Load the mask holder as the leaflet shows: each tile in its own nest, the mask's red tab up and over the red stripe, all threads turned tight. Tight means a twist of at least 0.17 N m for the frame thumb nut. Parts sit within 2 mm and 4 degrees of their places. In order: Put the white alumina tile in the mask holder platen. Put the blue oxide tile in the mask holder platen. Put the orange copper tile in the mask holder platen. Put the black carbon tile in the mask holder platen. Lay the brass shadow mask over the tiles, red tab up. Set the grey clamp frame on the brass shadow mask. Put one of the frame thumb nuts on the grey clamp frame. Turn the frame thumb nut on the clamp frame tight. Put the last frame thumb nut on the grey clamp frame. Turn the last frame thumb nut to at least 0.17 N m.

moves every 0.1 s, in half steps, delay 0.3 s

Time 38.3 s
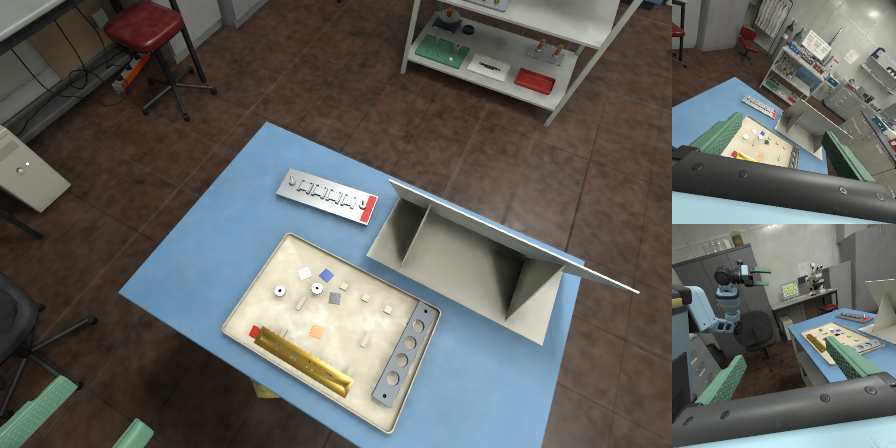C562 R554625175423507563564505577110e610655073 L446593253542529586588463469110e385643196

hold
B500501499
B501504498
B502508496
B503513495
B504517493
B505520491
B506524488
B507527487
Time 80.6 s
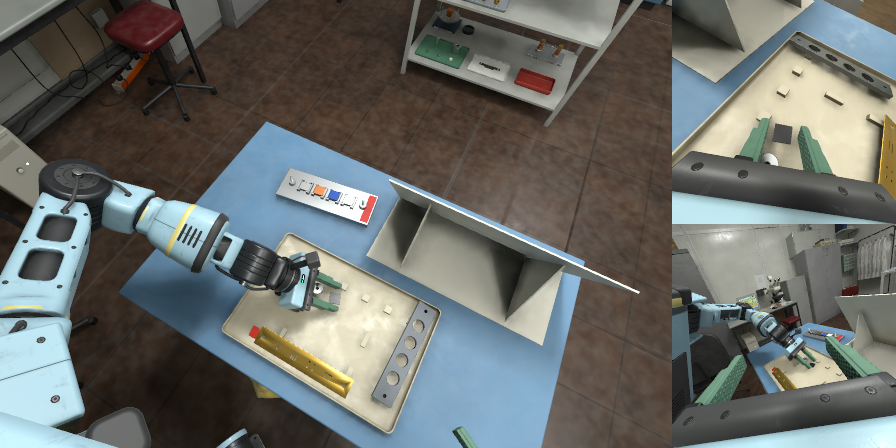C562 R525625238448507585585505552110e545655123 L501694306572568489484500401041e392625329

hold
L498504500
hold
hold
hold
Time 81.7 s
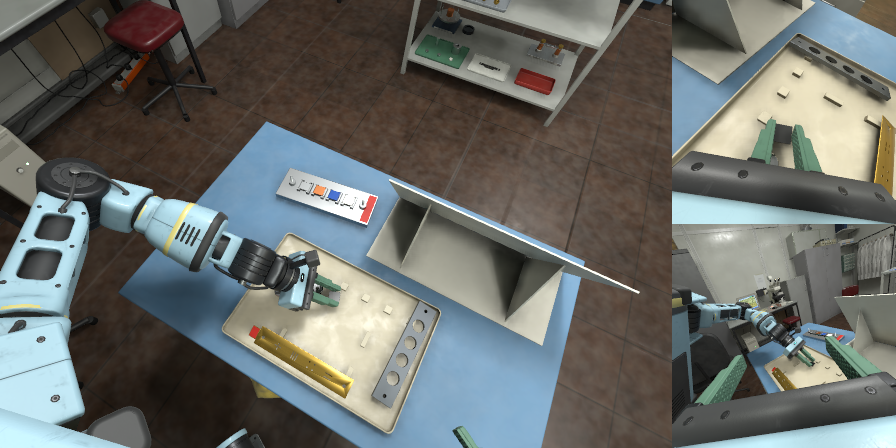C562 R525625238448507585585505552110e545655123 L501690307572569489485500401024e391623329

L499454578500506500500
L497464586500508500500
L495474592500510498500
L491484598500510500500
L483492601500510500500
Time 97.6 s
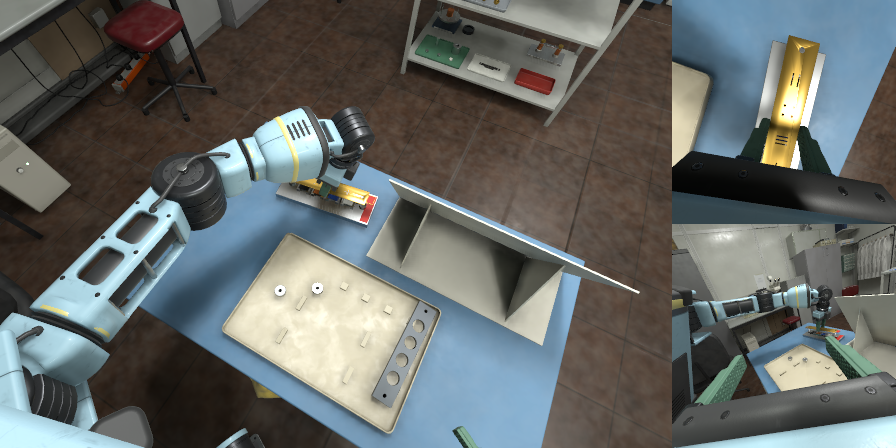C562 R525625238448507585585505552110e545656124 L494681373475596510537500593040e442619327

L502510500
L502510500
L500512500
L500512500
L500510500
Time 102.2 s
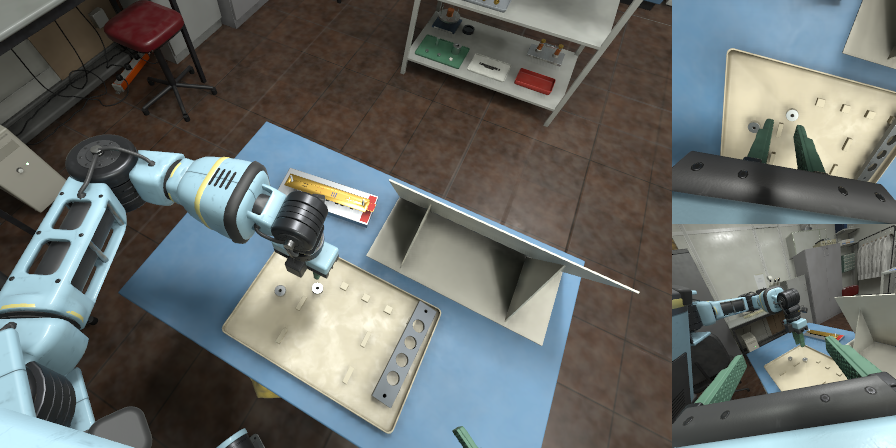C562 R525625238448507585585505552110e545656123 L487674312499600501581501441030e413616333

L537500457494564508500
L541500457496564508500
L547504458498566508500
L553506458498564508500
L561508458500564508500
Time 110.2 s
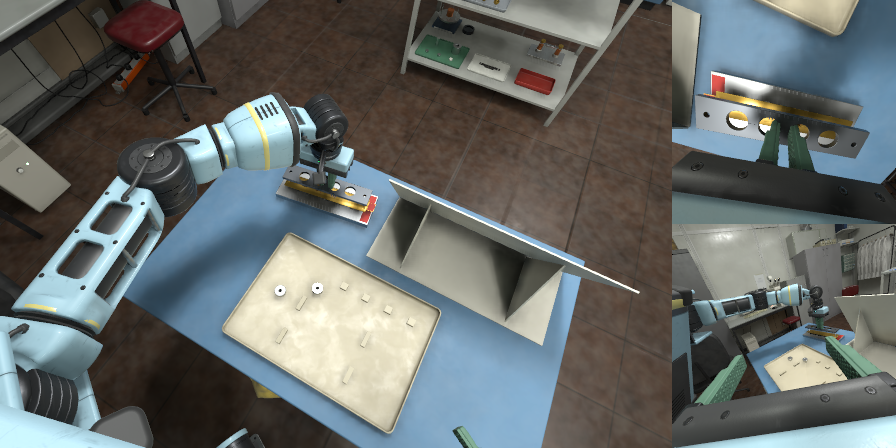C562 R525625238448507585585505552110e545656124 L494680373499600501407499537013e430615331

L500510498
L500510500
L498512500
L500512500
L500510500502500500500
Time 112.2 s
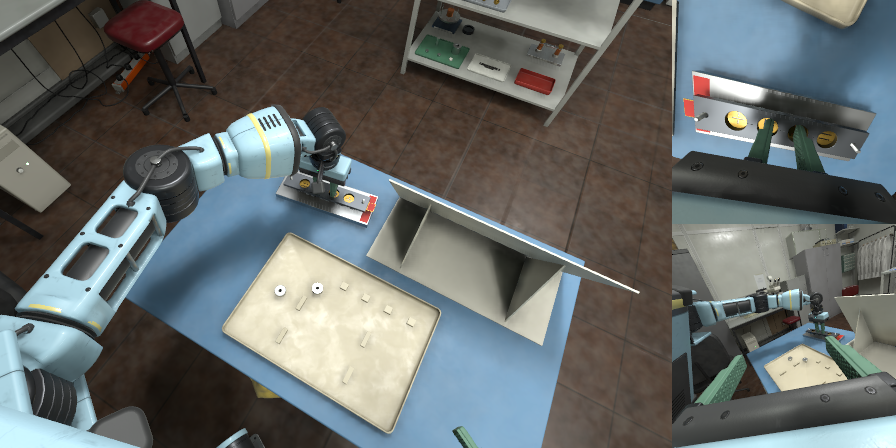C562 R525625238448507585585505552110e545656124 L494688373499600502407499537029e430618331

L494466488500488500500
L489460474498476500500
L483462457498458500500
L478472449498442500512
L480480451498436500500
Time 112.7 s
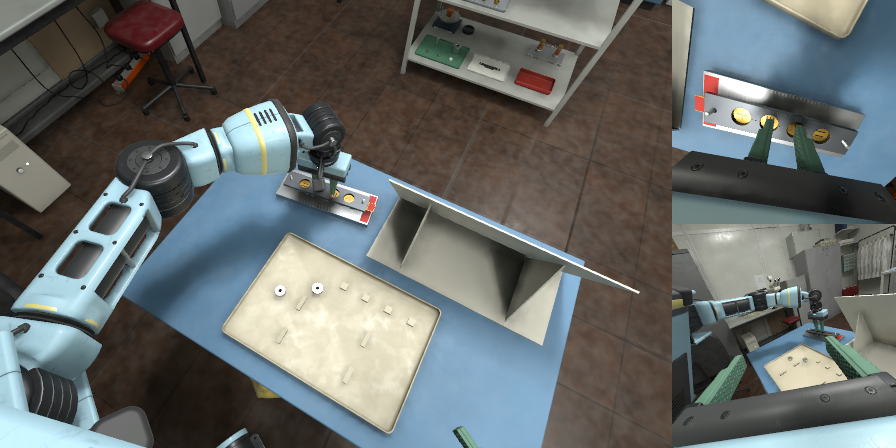C562 R525625238448507585585505552110e545656124 L493681371499600502404499528029e426615332

L483486455498434500500e470486505
L487488458498432500500
L487490460498432500500
L489492462498434500500
L491496462498432500500
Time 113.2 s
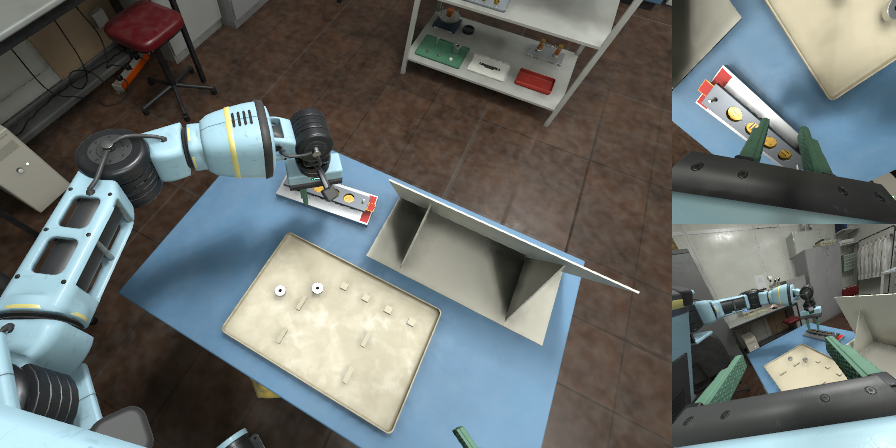C562 R525625238447507585585505552110e545656124 L488676358499600501405500470041e415612333

L491498462498432500500
L493498460498432500500
L495500460498432500500
L495500460498434500500
L497500462498434502500e494494500
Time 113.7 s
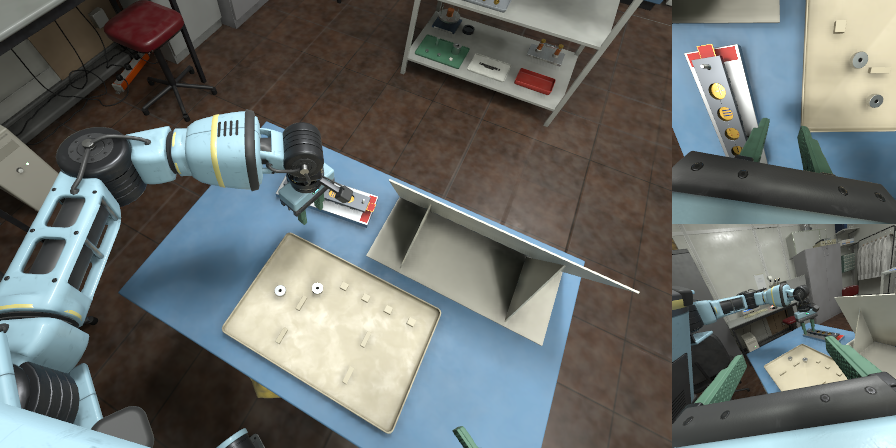C562 R525625238447507585585505552110e545656124 L485675347500600500442500419041e409612333

L499500462498432502500
L503500462500432500500
L501502462500432500500
L503502460500432500500
L505502460500432500500
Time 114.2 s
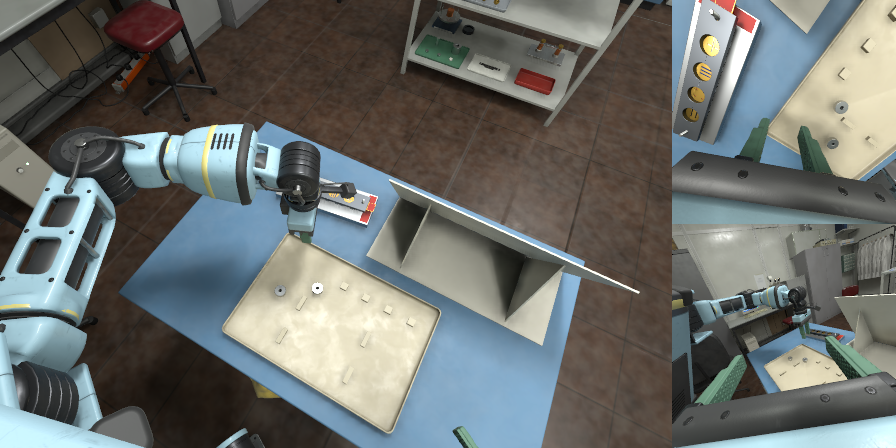C562 R525625238448507585585505552110e545656124 L485675337500600500501500400041e407612333

L507506458500434502500
L508510454498434502500
L510516452498436500500e516500501
L512522452500440500500e520502501
L514532450500452502500e528516499
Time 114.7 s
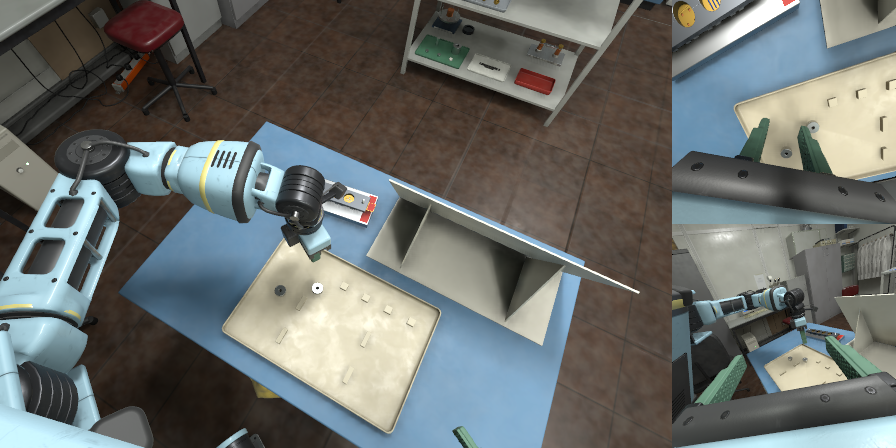C562 R525625238448507585585505552110e545656124 L486676325500600501560501420041e409613333

L514542450500466502500
L511542462500480500500
L507532476500490500500
L502520488
L500510498
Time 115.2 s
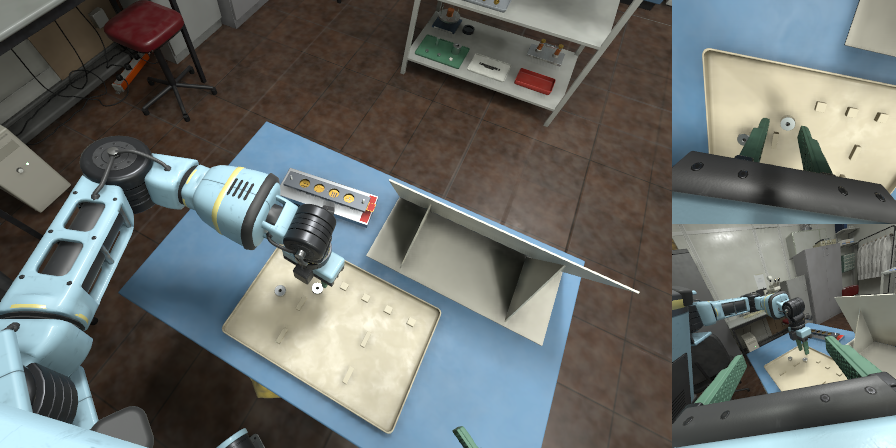C562 R525625238448507585585505552110e545656124 L489685313499600501586501449041e416617333

hold
hold
L500506500
L500514500
L498524500
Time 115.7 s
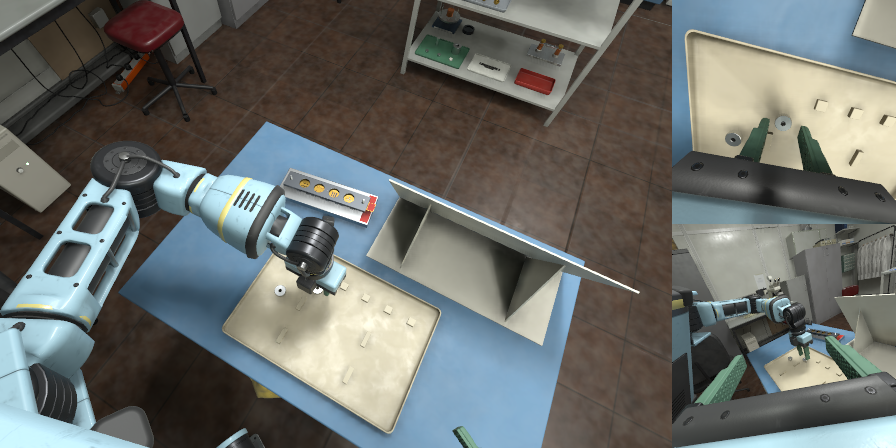C562 R525625238448507585585505552110e545656124 L490688311499600501587502451041e417618333

L498528500
L500522500
L500514502
hold
L500502500
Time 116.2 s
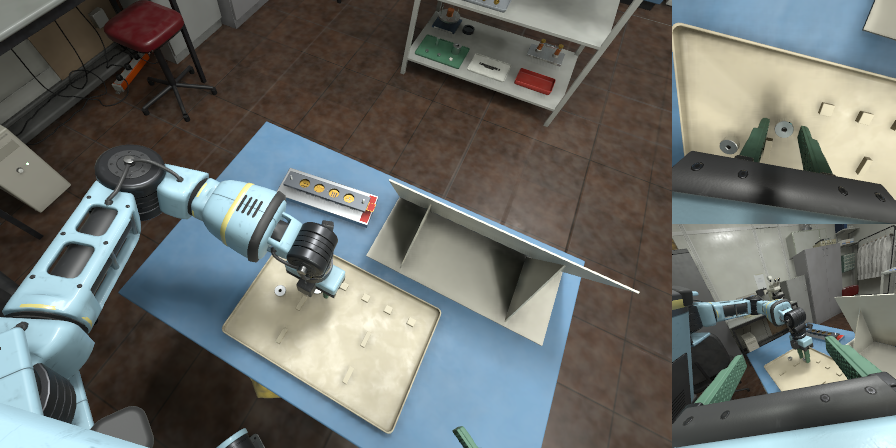C562 R525625238448507585585505552110e545656124 L489694311499600501587502451041e417621332

L500500500500500500460
hold
L500500500
hold
hold
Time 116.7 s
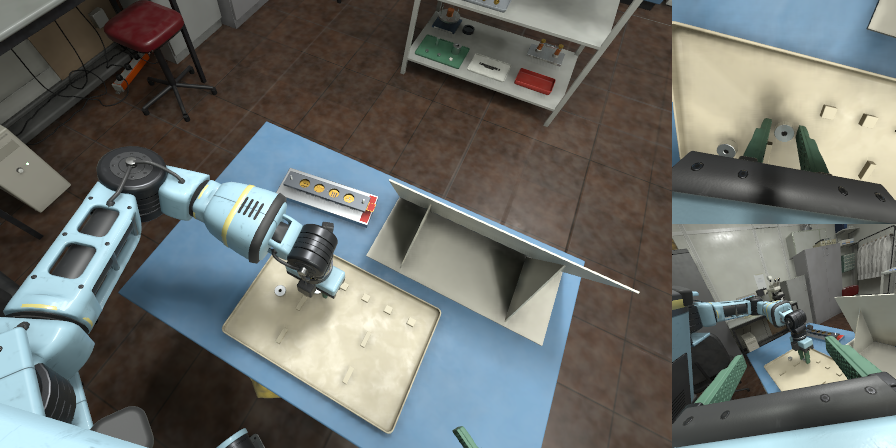C562 R525625238448507585585505552110e545656124 L489694312499600501587502451025e417621332

hold
L500490500
L500478502500498500500
L496460512500494498500
L489446528500490500500
L480440547500480500500
L476442563500472500500e460468503
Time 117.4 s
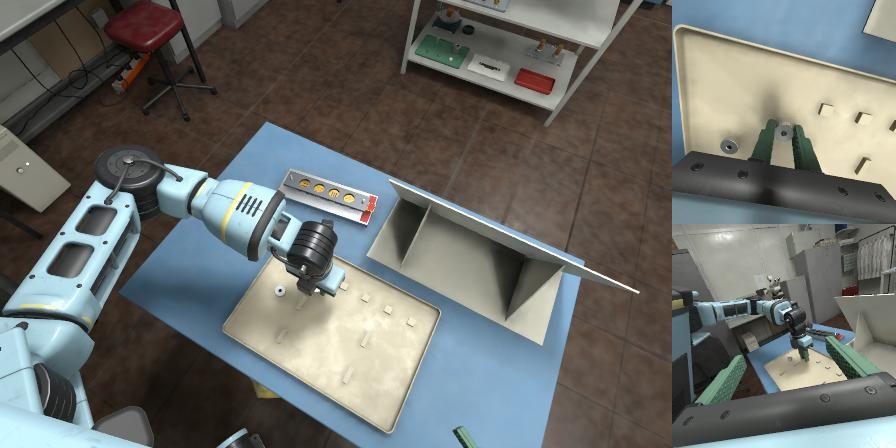C562 R525625238448507585585505552110e545656124 L489690313500600501588501452024e416619332

L478456565500468500500
L482470561500464500500
L484482554500462500500
L488486550500462500500
L492490548500462500500
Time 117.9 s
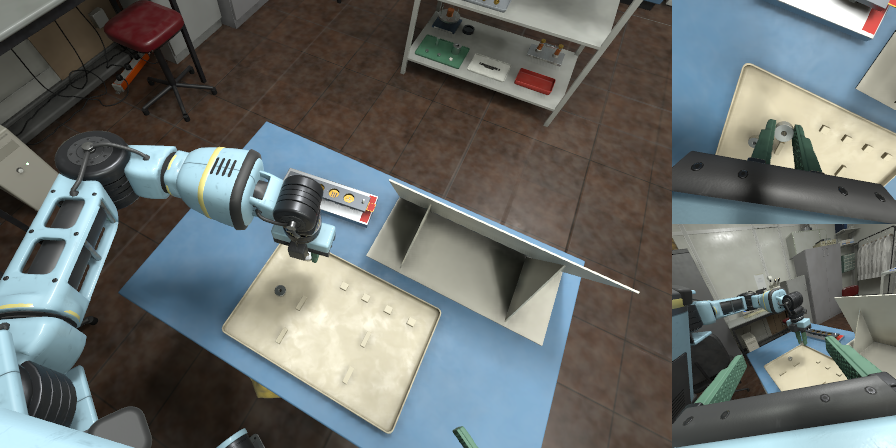C562 R525625238448507585585505552110e545656123 L484677328499600501597501477024e407613333

L496494546500462500500
L501498544500462500500
L505500542500462500500
L509500540502462500500
L511498536502462500500
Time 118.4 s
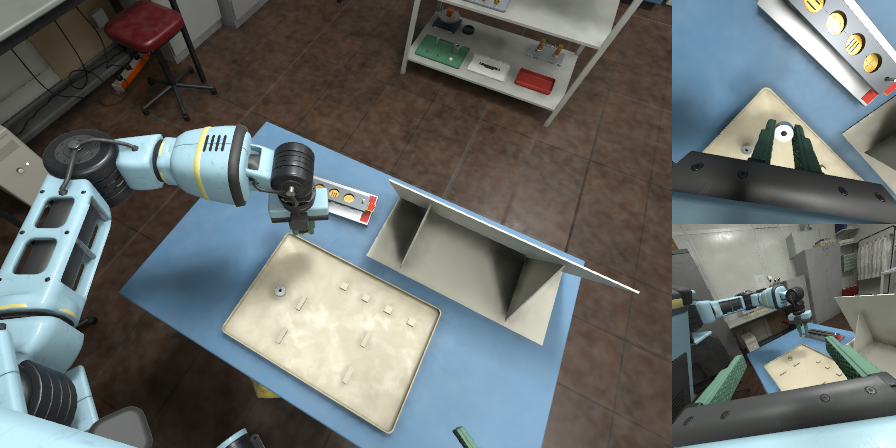C562 R525625238448507585585505552110e545656123 L482674341499600501599500513024e405613333

L515498535500462500500
L519500533500462500500e524498501
L525502529500462500500e530496501
L529500527500462500500
L531502523500462500500
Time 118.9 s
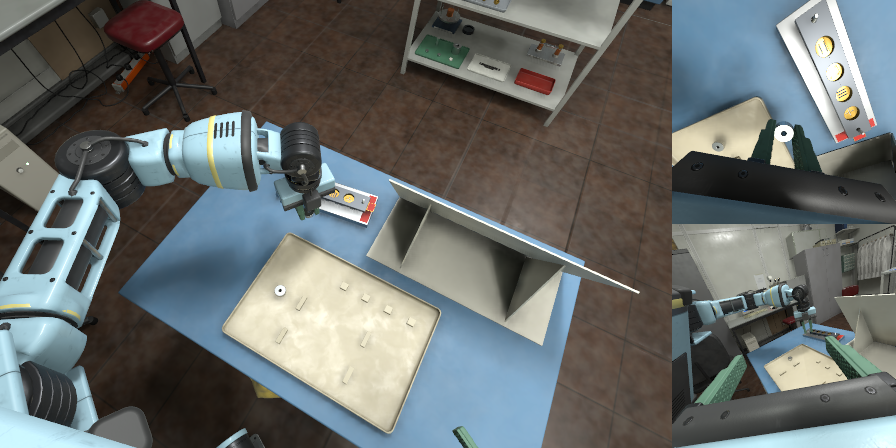C562 R525625238448507585585505552110e545656123 L485674351499600501588500548024e410613333

L535502523500462500500
L541506523500462500500
L549510522502462500500
L555512520502464500500
L559510520500466500500
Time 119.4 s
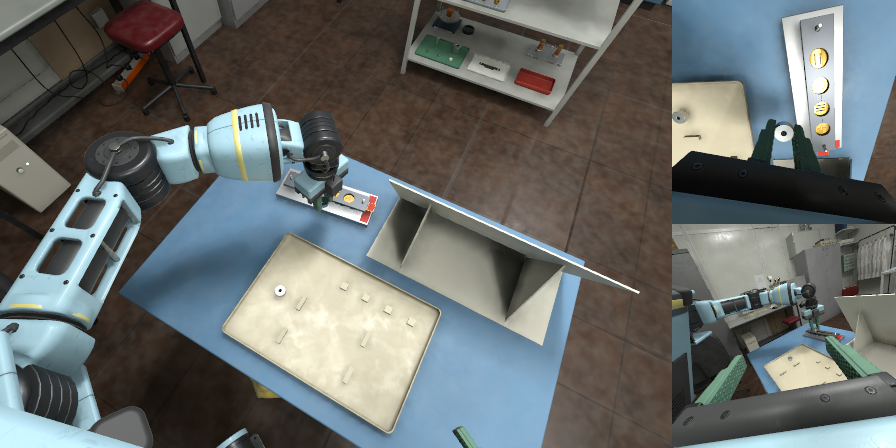C562 R525625238448507585585505552110e545656124 L495675357499600500565500576024e422614333

L565508520500472500500
L567506520502478500500
L556504514502488500500
L538506509502494498500
L518506507
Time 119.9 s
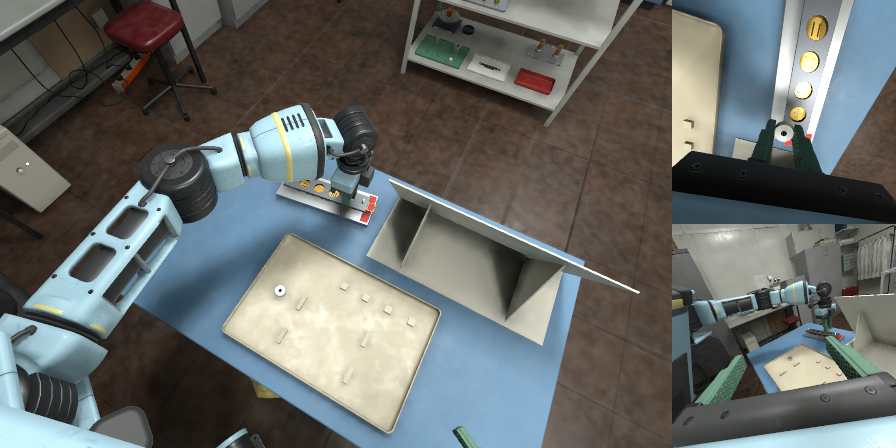C562 R525625238448507585585505552110e545656124 L511677363498600501540500592024e444616327

L506506502500500500500
L500504500
hold
hold
hold
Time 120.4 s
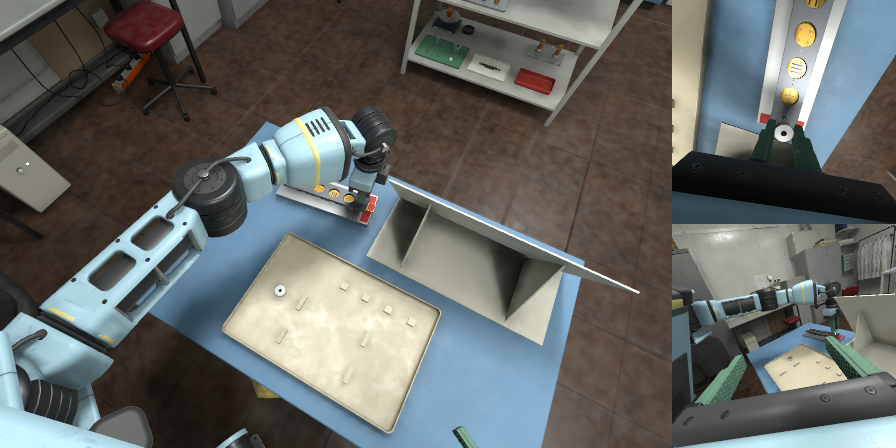C562 R525625238448507585585505552110e545656124 L517679364499600501538500593024e452617323

L500500500
L500502500
L500506502
L498508502
L498510500
L498512502
L500512502
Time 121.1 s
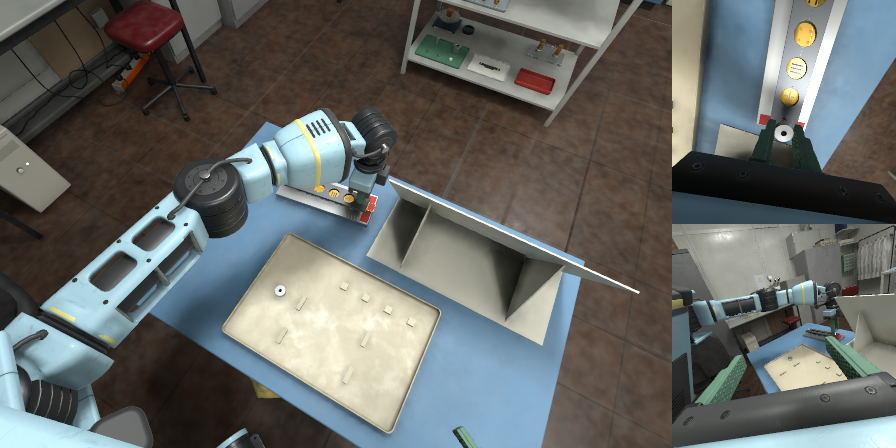C562 R525625238448507585585505552110e545656124 L516680364499600501538500593024e452617323

L500512500
L498512500
L498512502
L498508502
L498506502
